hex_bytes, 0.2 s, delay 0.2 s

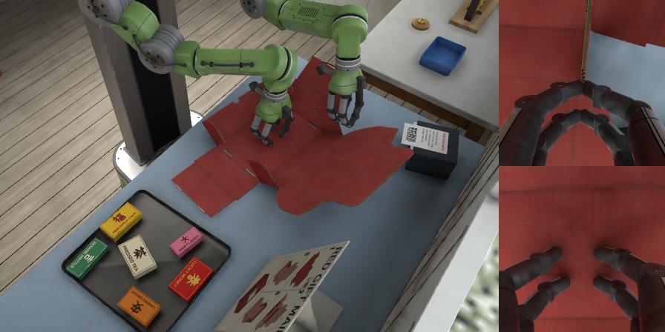R 69 960 833, -1 100 -1, 73 1 69, 32, tips 19 -28 145, 18 20 144, -18 20 144, -18 -21 145. L 257 882 816, 8 96 -28, 72 14 68, 0, tips 18 5 145, 18 -4 145, -18 -6 146, -18 4 146. Base. Camera 976, 1 80 60, 100 -1 0

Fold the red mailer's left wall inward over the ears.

8008008008008008009F88008008008008217FF8008227FF8007ED8018F37DE77B800800800FF9800800800800800800800800800800800800800800800
